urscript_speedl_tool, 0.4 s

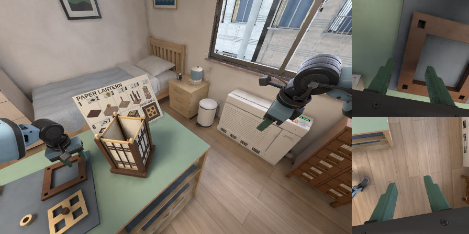R 318 322 335, 0 97 25, 69 -19 70, 44. L -452 543 312, 1 100 0, -85 1 -53, 50. Base. Camera 606, 0 66 75, 100 0 0

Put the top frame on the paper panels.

speedl(in_tool([0.000, 0.000, 0.000, 0.00, 0.00, 0.00]), a=5) # right
rq_move(153) # right
speedl(in_tool([0.000, 0.000, 0.009, 0.00, 0.01, -0.02]), a=5) # left
rq_move(139) # left
set_base([0.000, 0.000, 0.000])
